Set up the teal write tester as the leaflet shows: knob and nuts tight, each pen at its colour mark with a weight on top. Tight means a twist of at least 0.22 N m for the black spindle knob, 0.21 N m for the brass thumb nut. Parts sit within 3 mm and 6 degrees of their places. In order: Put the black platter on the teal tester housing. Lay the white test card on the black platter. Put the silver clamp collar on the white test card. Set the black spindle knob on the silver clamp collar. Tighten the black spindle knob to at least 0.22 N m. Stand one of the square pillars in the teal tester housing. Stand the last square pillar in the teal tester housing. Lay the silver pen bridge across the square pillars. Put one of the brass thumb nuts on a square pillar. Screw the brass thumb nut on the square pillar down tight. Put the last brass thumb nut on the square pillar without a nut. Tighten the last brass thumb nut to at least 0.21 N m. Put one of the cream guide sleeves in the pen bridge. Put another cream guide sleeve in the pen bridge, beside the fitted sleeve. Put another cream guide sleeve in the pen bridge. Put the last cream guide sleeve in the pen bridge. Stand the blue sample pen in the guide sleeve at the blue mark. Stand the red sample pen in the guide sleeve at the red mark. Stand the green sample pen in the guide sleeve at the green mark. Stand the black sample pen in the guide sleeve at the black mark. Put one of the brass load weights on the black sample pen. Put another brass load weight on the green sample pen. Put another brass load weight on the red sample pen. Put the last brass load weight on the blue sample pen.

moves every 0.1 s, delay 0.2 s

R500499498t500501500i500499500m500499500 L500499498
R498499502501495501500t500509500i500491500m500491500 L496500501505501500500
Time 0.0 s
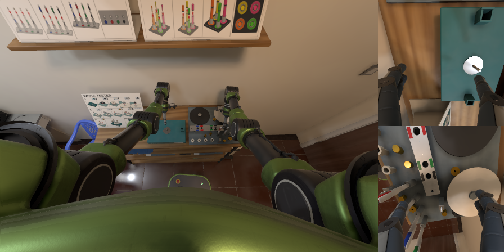C564 R566714371500600500508500600126t500425646i512574647m488574647e561628307 L456714380500600500491500400126t500575645i512426647m488426647e451628317

R494499508503487502500t500512500i500488500m500488500 L490501506512503501500
R490498513504475503500t500511500i500489500m500489500 L482501506520504502500
R488498515505463504500t500510499i500490499m500490499 L476499503526504503500
R487495514504454505500t500511500i500489500m500489500 L471495494529504504500
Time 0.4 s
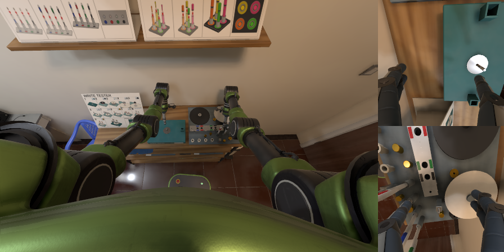C564 R564715374497600503491497600107t500437646i512561647m488561647e559626309 L452715383499599514488514402126t500575645i512426647m488426647e449634310

R486492510501450506500t500511500i500489500m500489500 L467490485529503504500
R486488505498448505500t500512500i500488500m500488500 L461484473527502505500
R485484501495447503500t500511500i500489500m500489500 L456479462523501506500
R485480497493447502500t500511500i500489500m500489500 L451477453518500507500
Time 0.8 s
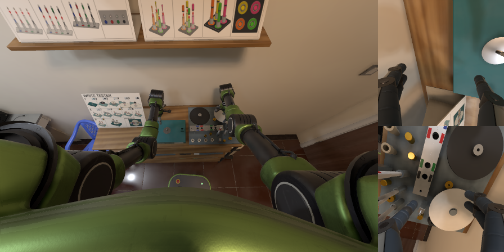C564 R560713378490599501444494583084t500449646i512550647m488550647e556624311 L443712380496591542484541410126t500575645i512426647m488426647e446648286

R484477494491448501500t500511500i500488500m500488500 L448477448512499507500
R483476492491448500500t500512500i500488500m500488500 L447480446507498507500
R483474491490448499500t500512500i500488500m500488500 L446482445503497507500
R482474490490448498500t500504499i500497499m500497499 L447485444500497507500
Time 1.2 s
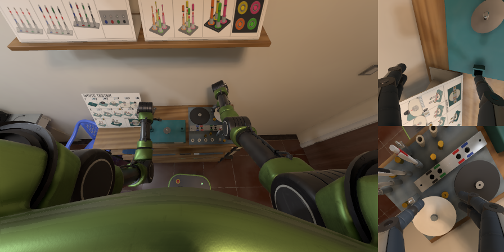C564 R555706378492599486407497536057t500462646i512536647m488536647e550628308 L426705365490582556481554418126t500575645i512426647m488426647e444655262

R483473489490448498500t500513497i500490498m500490498 L447486443499496508500
R485476489491454498500t500503499i500497499m500497499 L448486442498495508500
R488480491493463498500t500512498i500491499m500491499 L450486441497495508500
R493487493495476498500t500498501i500501501m500501501 L454484439495493507500
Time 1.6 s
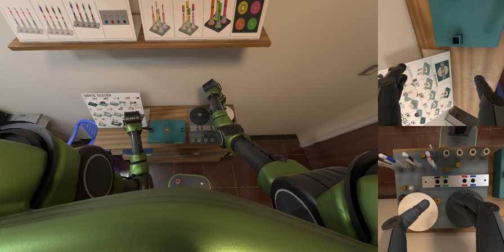C564 R549697374506596474402500478037t500474644i512527646m488527646e545634300 L408700346482581556480553417126t500575645i512426647m488426647e447655247

R497493496497487499500i500501501m500501501 L459483438495492507500
L469484443495490507500
L481486452495490506500
L491490467496492504500
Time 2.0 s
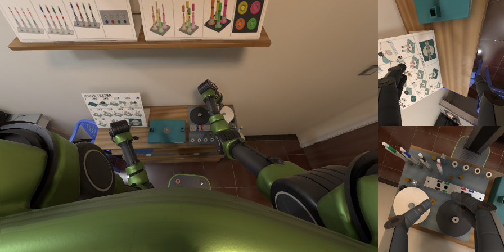C564 R548694373513595472409500458037t500472645i512527646m488527646e543636297 L393694327471581550483547414126t500575645i512426647m488426647e453654238

L496494482
hold
hold
hold
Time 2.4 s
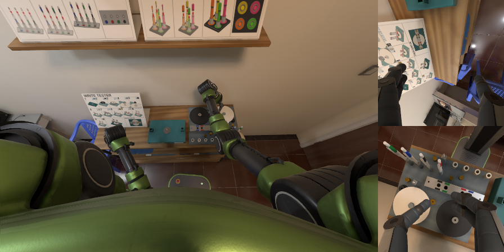C564 R548694373513595471409500458038t500472645i512527646m488527646e543636297 L390692318465582546487544411126t500575645i512426647m488426647e455653235

hold
hold
hold
R501499498 L501499498
hold
R501499498 L501499498
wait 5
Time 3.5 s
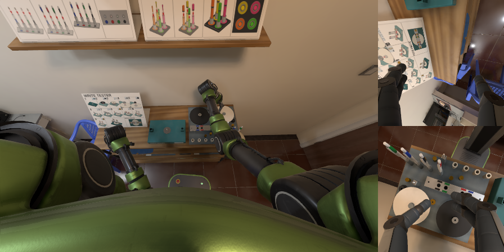C564 R548694373513595471409500458038t500472645i512527646m488527646e543637297 L391692318465582545487544411126t500575645i512426647m488426647e455653235

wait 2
R509504497502502500500
R520509496503505500500
R535517494505510501500
R548523493506514501500
R555527491507516501500
R556528491507516500500
